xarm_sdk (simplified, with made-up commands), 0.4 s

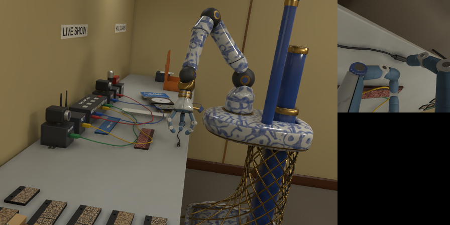R 328 323 47, -1 36 -93, -1 93 36, 29, tips 0 2 125, 28 16 139, -28 16 139. Base. Camera 295 1678 508, 7 -96 -27, -99 -10 12
arm.set_servo_cartesian([328.2, 322.5, 47.3, 158.6, -0.5, -179.2])
arm.set_gripper_position(170)
arm.move_thumb(0.0, 2.0, 124.8)
arm.move_index(28.0, 16.3, 139.2)
arm.move_middle(-27.8, 16.4, 139.4)
base.move(0.0, 0.0, 0.0)

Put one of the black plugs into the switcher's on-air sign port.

arm.set_servo_cartesian([330.4, 328.5, 29.2, 175.5, -0.3, -179.7])
arm.set_gripper_position(161)
arm.move_thumb(0.0, -23.7, 132.8)
arm.move_index(17.1, 10.2, 133.0)
arm.move_middle(-17.0, 9.2, 133.0)
